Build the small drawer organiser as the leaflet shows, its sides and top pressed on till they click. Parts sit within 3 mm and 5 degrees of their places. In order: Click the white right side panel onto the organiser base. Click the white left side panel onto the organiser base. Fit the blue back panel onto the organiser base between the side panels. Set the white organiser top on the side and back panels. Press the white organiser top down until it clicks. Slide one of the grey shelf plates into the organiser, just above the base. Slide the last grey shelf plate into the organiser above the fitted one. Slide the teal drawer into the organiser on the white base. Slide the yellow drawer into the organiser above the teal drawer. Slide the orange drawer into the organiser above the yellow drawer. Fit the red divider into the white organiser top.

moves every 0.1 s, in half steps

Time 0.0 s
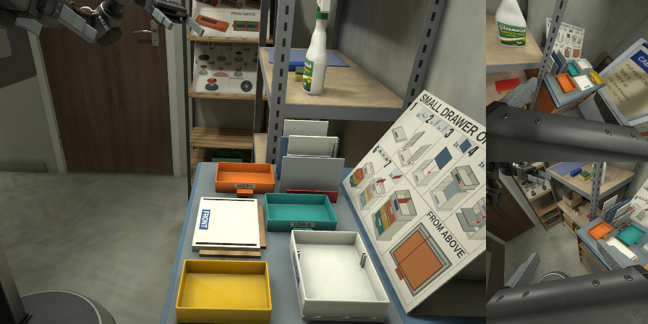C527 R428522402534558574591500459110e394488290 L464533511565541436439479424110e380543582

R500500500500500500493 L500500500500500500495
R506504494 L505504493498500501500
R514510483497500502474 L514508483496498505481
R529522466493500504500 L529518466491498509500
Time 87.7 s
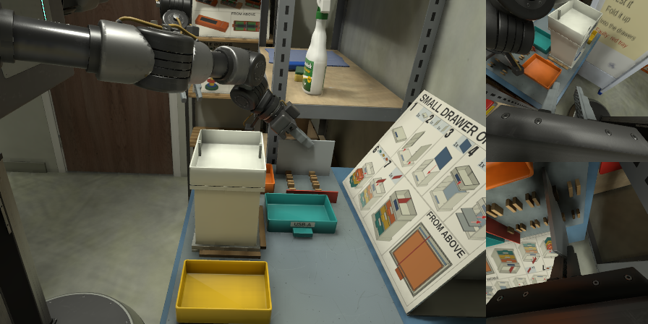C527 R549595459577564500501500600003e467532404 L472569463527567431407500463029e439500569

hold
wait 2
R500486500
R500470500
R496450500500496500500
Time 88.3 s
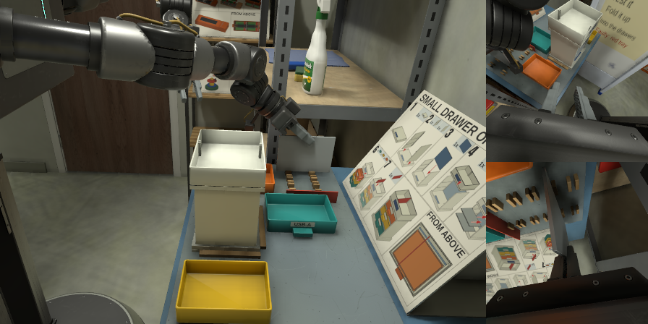C527 R549591459577564500500500600003e467530403 L472569463527567431407500463029e439500569

R488442500500494500500e517460477
R478448498498490501500
R465462499497484504500
R446470498496474505500
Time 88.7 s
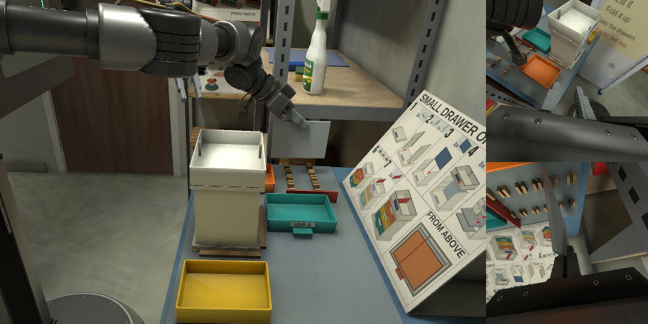C527 R543581459576565507491501600003e471524396 L472569463527567431407500463029e439500569

R427468497494464506500
R410462495493456508500
R397460495491452509500e519470423
R390460495491448509500e515464428
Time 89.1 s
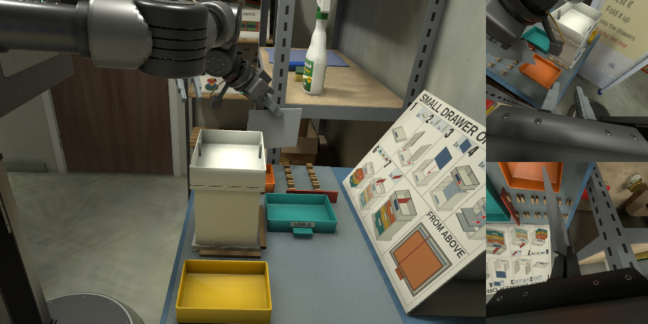C527 R524573458567569526460505591003e476519380 L472568463527567431407500463029e439500569

R389462493492448507500
R388474487490448503500
R388478484491446496500
R388494480491448489500
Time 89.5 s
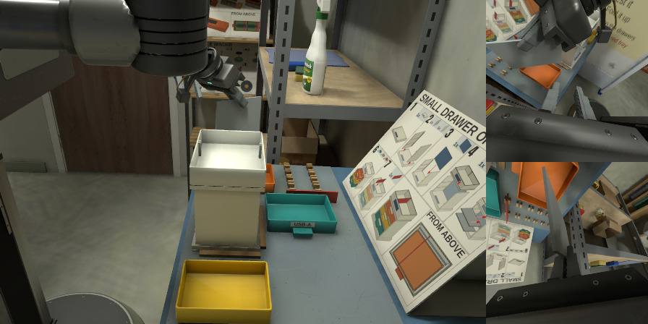C527 R504568456556571543432509573003e477515366 L472569463527567431407500463029e439500569

R394506474494450481500e499510441
R400520468494454473500e494528444
R408530466496458468500
R424536469498466467500
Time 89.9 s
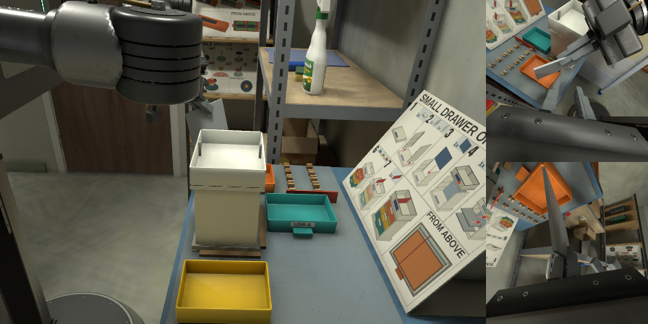C527 R481572450552562559415529544003e476520355 L472568463527567431407500463029e439500569

R438540470500474468500
R449534474502478471500
R458528478502482474500
R465522478501484477500
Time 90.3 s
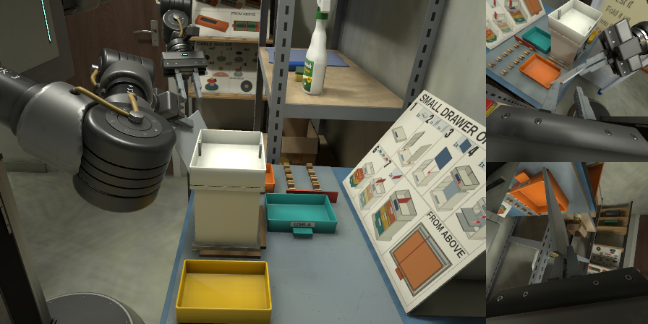C527 R471579445554552567417545532003e468546341 L472569463527567431407500463029e439500569

R470520478502486478500
R470518478502488478500e334682439
R472516474499488473500e316658458
R468518467497486470500e305634471
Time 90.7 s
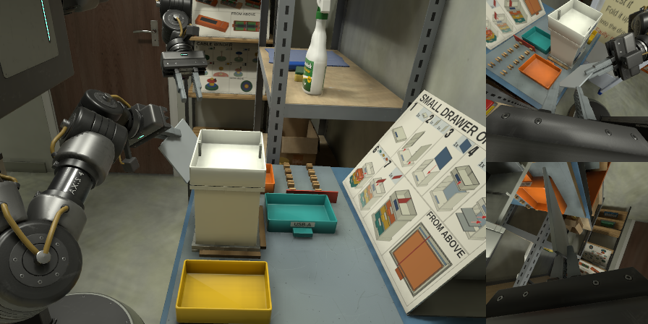C527 R465583440554544572422559522003e438580328 L472569463527567431407500463029e439500569

R468520463498486467500e310602475
R466520455494486460500e322566468
R465520444490486453500e335534459
R467516436485486451500e357508449
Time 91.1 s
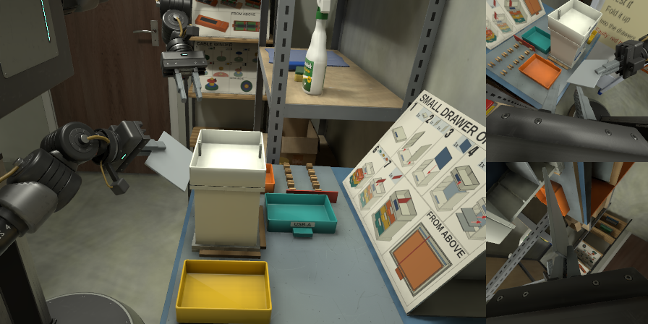C527 R457587430557533575440580510003e403594321 L472569463527567431407500463029e439500569

R469510432482488451500e379488443
R474502432480490452500
R478500432479492450500
R484498434478494453500
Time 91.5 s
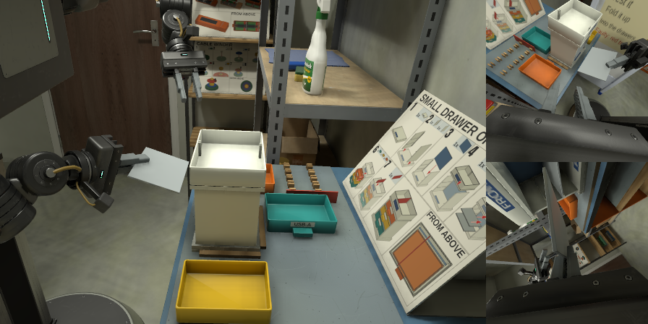C527 R452588417561525576467594495003e382589309 L472569463527567431407500463029e439500569

R484496438480496456500
R488496449484498463500
R489498460488498470500
R499500473491498480500
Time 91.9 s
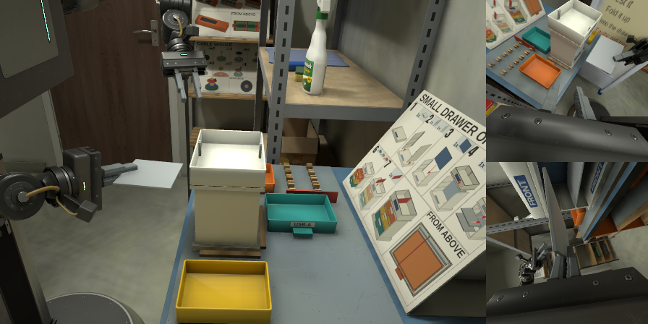C527 R449587405565517575496598482003e371581301 L472569463527567431407500463029e439500569

R511500483493498488500
R523500492
R528500496499500498500
R521500500
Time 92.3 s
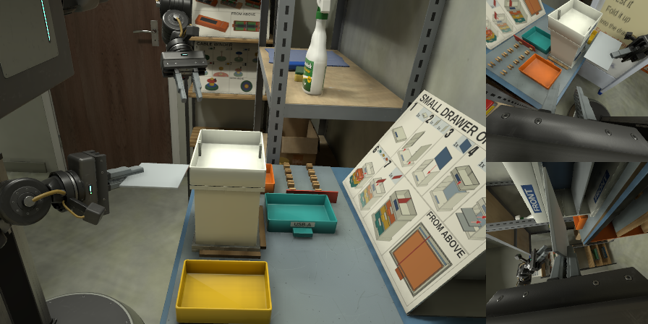C527 R453587404565516575500598480003e373580299 L472569463527567431407500463029e439500569

hold
hold
hold
R502500499
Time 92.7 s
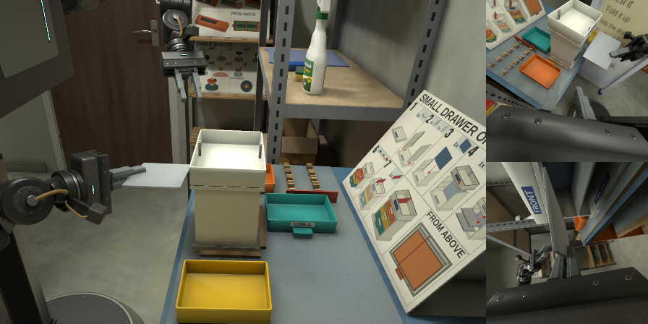C527 R454587404565516575500598480003e374580299 L472569463527567431407500463029e439500569

R506500499
R511498499502500499500
R512498500
R512500500
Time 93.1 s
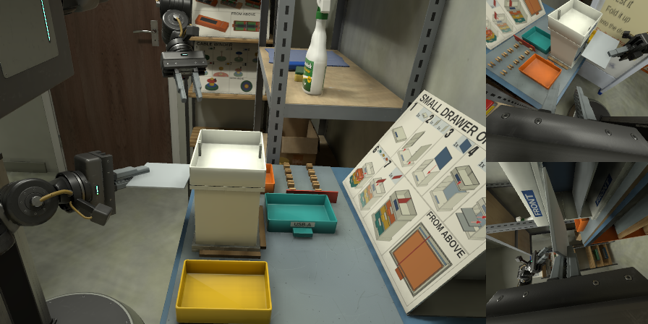C527 R456587404565515575500598480003e376580299 L472569463527567431407500463029e439500569

R512500500
R512498500
R509498500502502499500
R509500500
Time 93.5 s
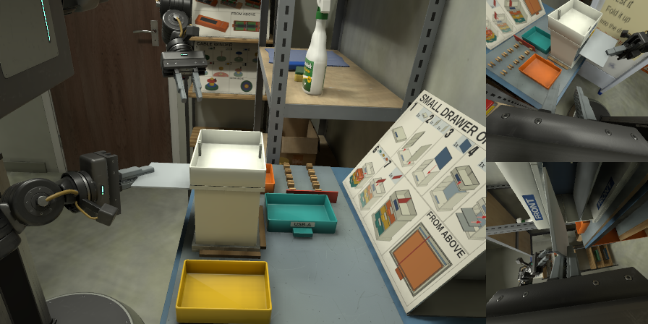C527 R458587404565514574500598481003e377581299 L472569463527567431407500463029e439500569

R512500500
R512498500
R512500500
R511500499
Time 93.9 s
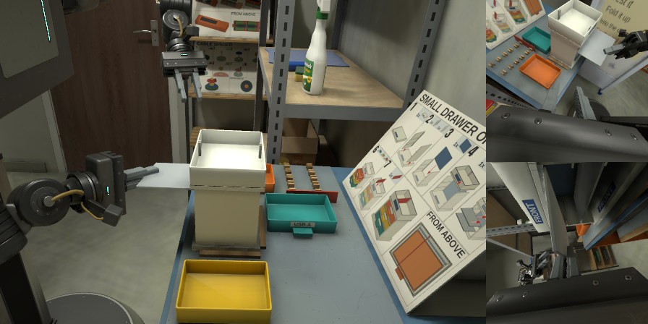C527 R461587404566514574500598481003e379582300 L472569463527567431407500463029e439500569

R511500499
R509498500
hold
hold
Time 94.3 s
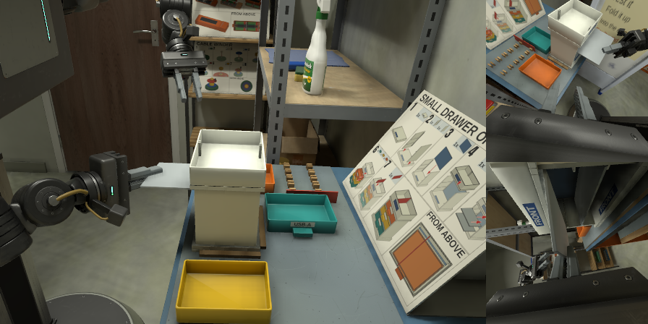C527 R462587404566514574500598481003e381582300 L472569463527567431407500463029e439500569

hold
R512502500502500499500
R525502500504500500500
R541504500509500500500
R552506499512500500500
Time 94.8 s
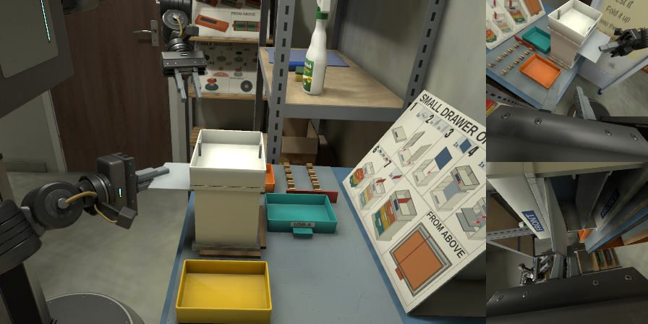C527 R467588404566511575500599484003e384583301 L472569463527567431407500463029e439500569

R556508499514500501500
R555508499516500500500
R555508499516500500500
R552508499513500499500
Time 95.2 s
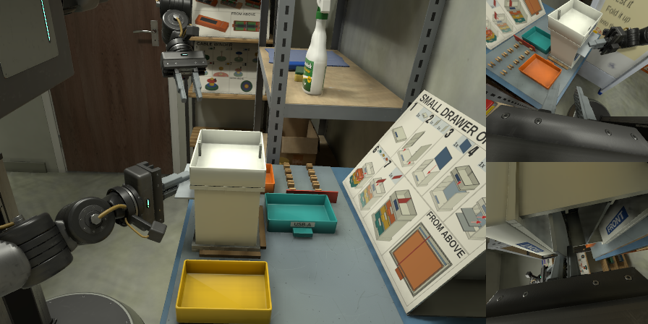C527 R479589403565503576500600496003e390586305 L472569463527567431407500463029e439500569

R541508500511500499500
R530506500507500501500
R519506501
R513504499
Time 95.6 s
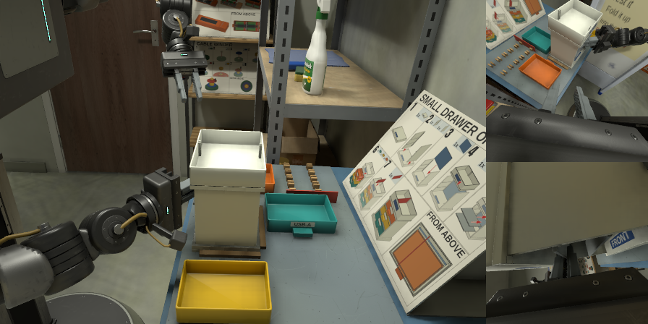C527 R486591403565499576500600501003e394588308 L472569463527567431407500463029e439500569

hold
hold
R502502499
hold
hold
R500500500500500500500
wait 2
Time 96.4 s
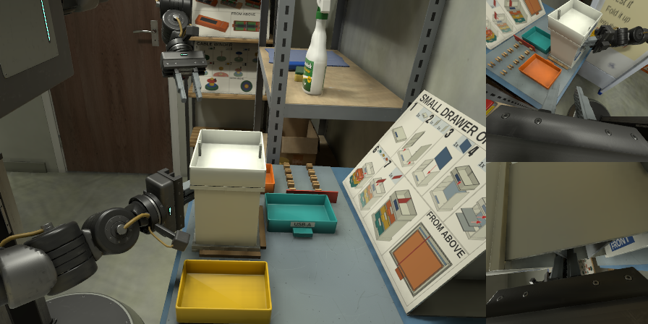C527 R487591403565499576500600501003e395588308 L472569463527567431407500463029e439500569

hold
R500500500500500500511
hold
hold
hold
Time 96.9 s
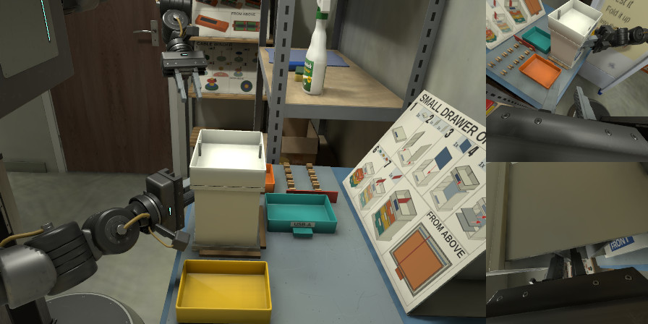C527 R487591403565500576500600500014e395588308 L472569463527567431407500463029e439500569

hold
hold
R491500489502500499500
R479502475
R463502454
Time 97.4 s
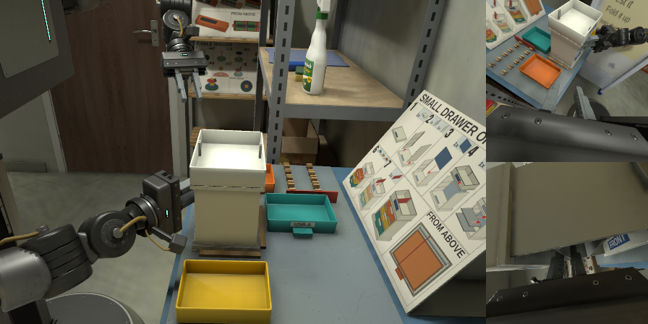C527 R485591401565499576500600501014e392586306 L472569463527567431407500463029e439500569

R452500442
R451500440500502500500
R460500449503506501504
R478500460504512503500
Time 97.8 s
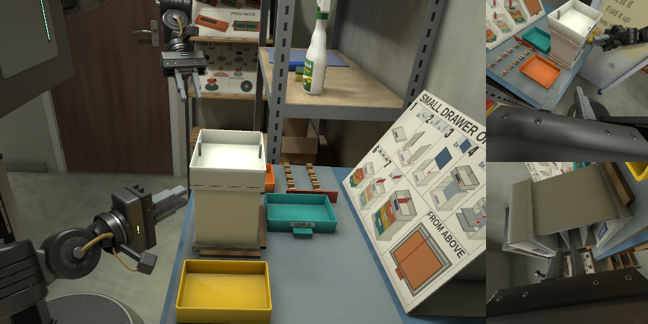C527 R475591389567499575500600502018e382579297 L472569463527567431407500463029e439500569

R492502465505518504508
R502502462507526505500
R505502459508534507507
R513504454510538513500
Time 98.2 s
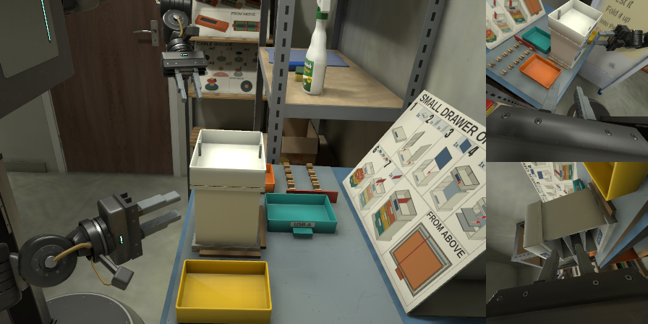C527 R475592381579498562497600506033e373579298 L472569463527567431407500463029e439500569

R523506455512536518506
R547508460512526525500
R566512470512514534504
R591512482514502542500
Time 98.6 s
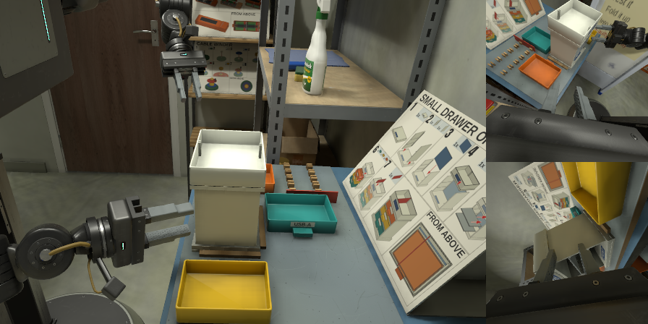C527 R483593374588509547481597516043e374581300 L471568463527567431407500463029e439500569

R603514491515492549504
R607512495515486549500
R607512495515484551504
R607512495516484553500
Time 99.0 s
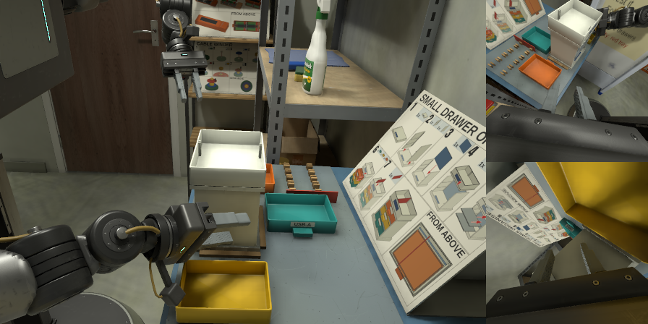C527 R505596372577531555449582525051e401574295 L472569463527567431407500463029e439500569

R603512496515484551504
R601512497515484551500
R598510499513484552500
R587508504508484552500
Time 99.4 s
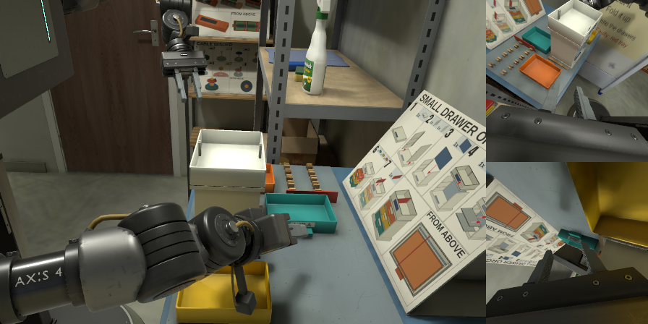C527 R527599371556549567421555525055e430565302 L472569463527567431407500463029e439500569

R571506513502484549503
R547506522494484547500
R525506529486484544500
R505504534478484542500
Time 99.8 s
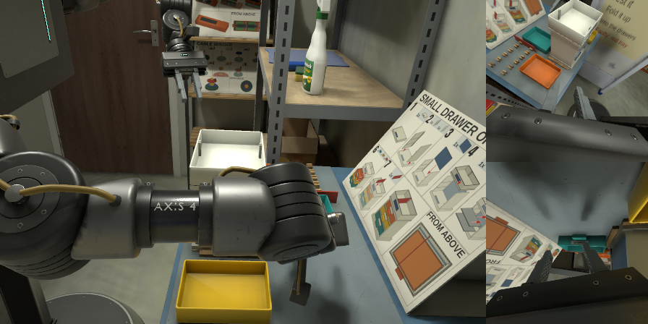C527 R537601376528564571404526514058e457549320 L472569463527567431407500463029e439500569

R493504536476484539500e591396619
R489504529478486530500e569408617
R493504520482490521500e550432614
R496510518487494514500e530464595
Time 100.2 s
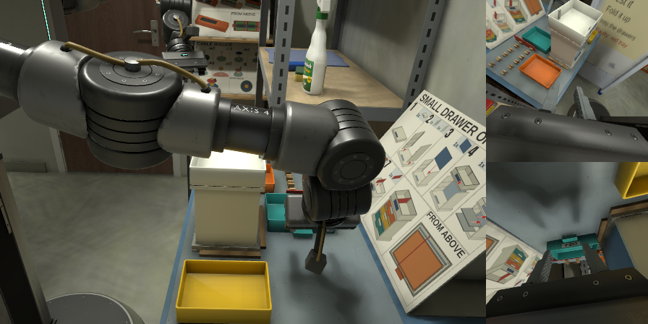C527 R536601382505577563400505503058e473531343 L472569463527567431407500463029e439500569

R498518522490496508500e517488568
R496528523
R498530522498498501500
R499524514
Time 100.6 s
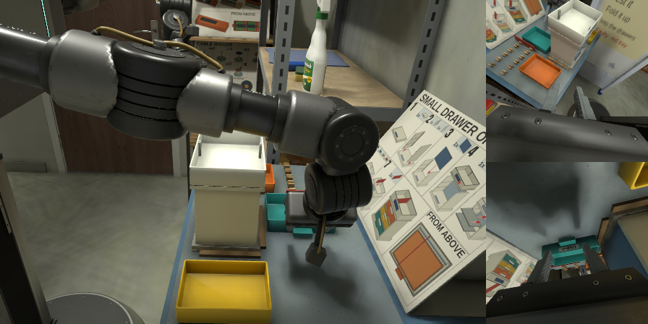C527 R536605386501580560400501501058e475531353 L472569463527567431407500463029e439500569

hold
hold
hold
R499510507501500502500
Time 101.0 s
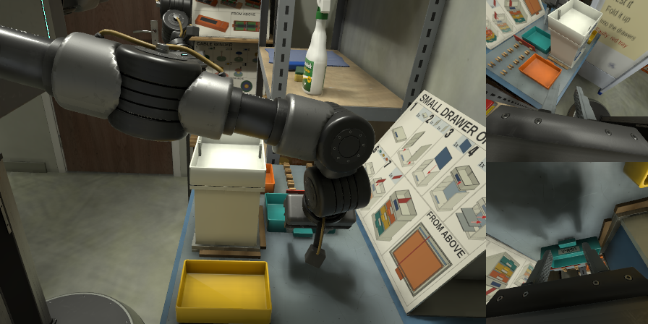C527 R536607388501580560400501500058e475531354 L472569463527567431407500463029e439500569

R499520519501498502500
R499530528
R501532527
R502524520
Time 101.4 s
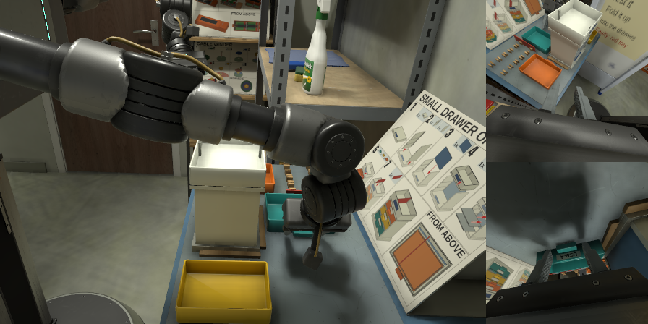C527 R536612392500580561400500499058e474535358 L472569463527567431407500463029e439500569

R501514511
R500506504
hold
hold
R500500500500500500460
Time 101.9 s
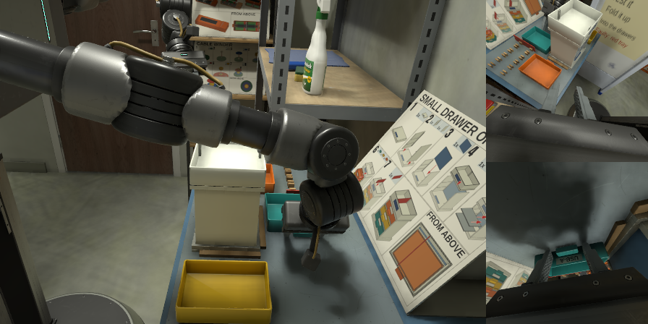C527 R536614394500580561400500499058e474536360 L472569463527567431407500463029e439500569

R500500500500500500460
R500500500500500500460
R500500500500500500460
R500498500500500500460
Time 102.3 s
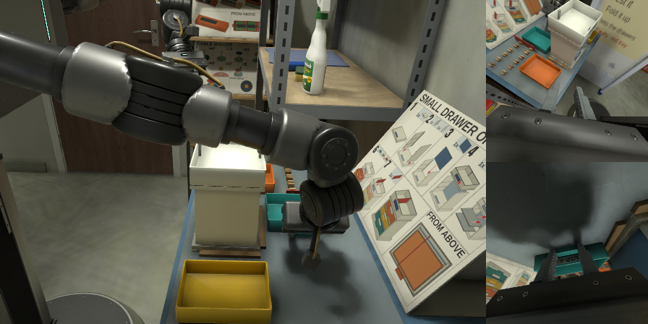C527 R536614394500580561400500499039e474536360 L472569463527567431407500463029e439500569

hold
hold
hold
R499486498
R500468500
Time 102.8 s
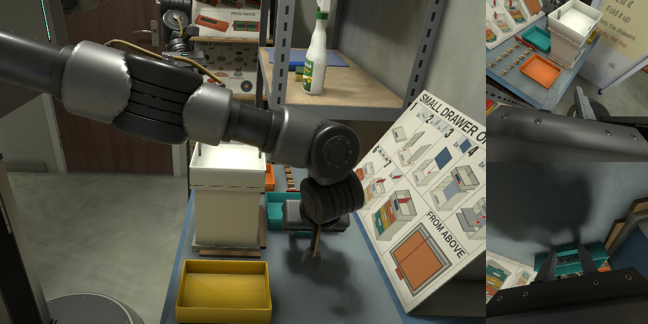C527 R536612394500580560400500500039e474535359 L472569463527567431407500463029e439500569

R504444500500496500500
R510426501501492502500
R523406501501486502500
R527396503502484499500
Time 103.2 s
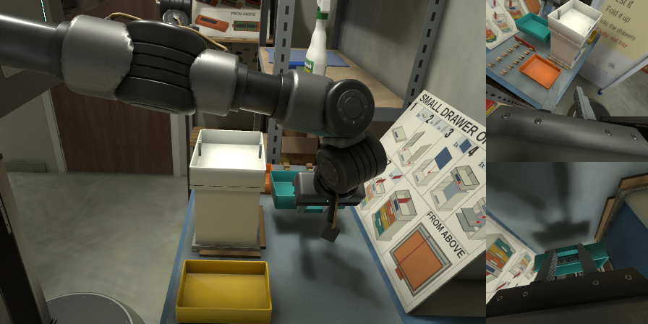C527 R539596394495579560400500492039e476526360 L472569463527567431407500463029e439500569

R520388507503486494500
R510392510506492490500e504434491
R504408511508498489500e501448490
R497430511508502489500e500468491
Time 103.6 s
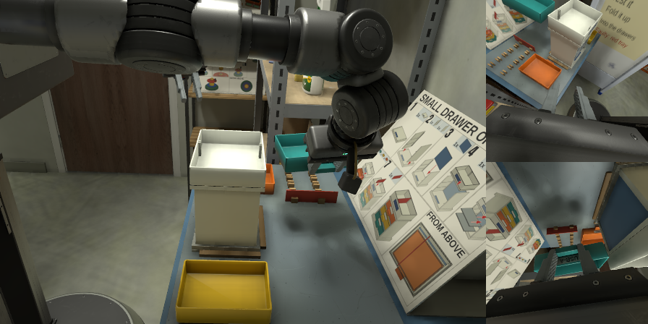C527 R542576396498577563401507488039e477513359 L472569463527567431407500463029e439500569

R493444513506502490500e499478482
R488450516505502493500e496488459
R484456516504504495500e491508430
R482458512505506497500
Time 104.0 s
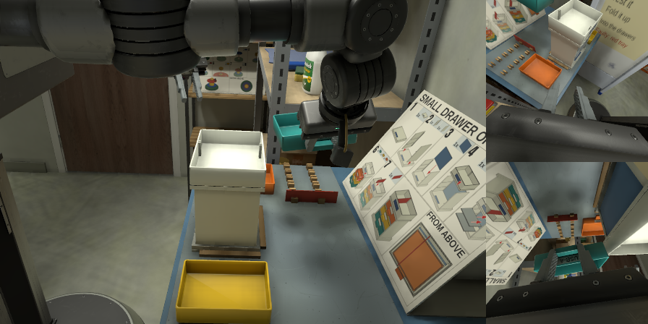C527 R539566399504576565401513491039e476511351 L472569464527567431407500463029e439500569

R484458509504508495500
R483462511503510496500
R470468521501516502500e482522435
R456470531499524507500e476520436
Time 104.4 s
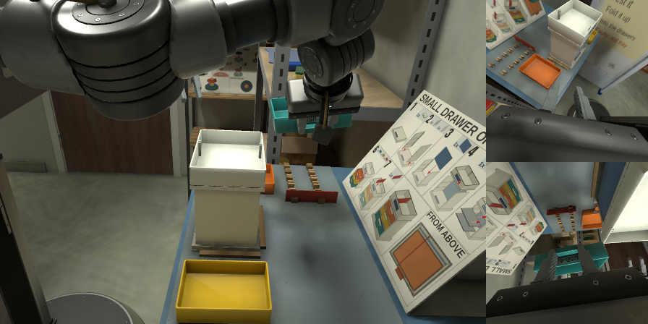C527 R535559402511575565401513501039e472516336 L472569463527567431407500463029e439500569

R440474540500532512500e478512439
R428478544499538514500e481494449
R427484542498536517500e486480467
R436488538497532515500e495468482
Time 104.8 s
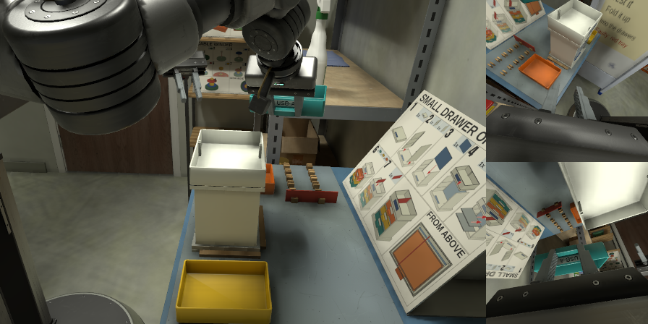C527 R521555411520578559404504527039e468516326 L472569463527567431407500463029e439500569

R455490530498524513500e499472494
R469494519499516507500e498478497
R484498509500508504500
hold
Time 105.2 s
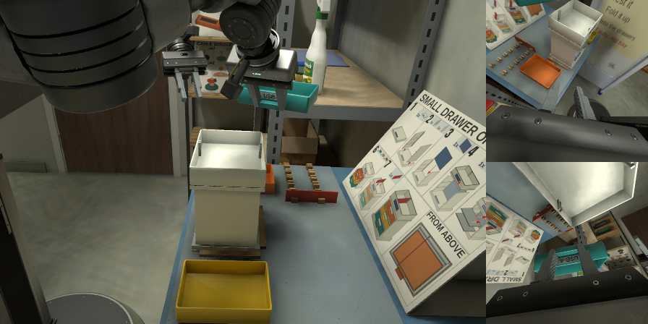C527 R516553414523579556407501537039e468511325 L472568463527567431407500463029e439500569

R497502499
hold
hold
B499500498
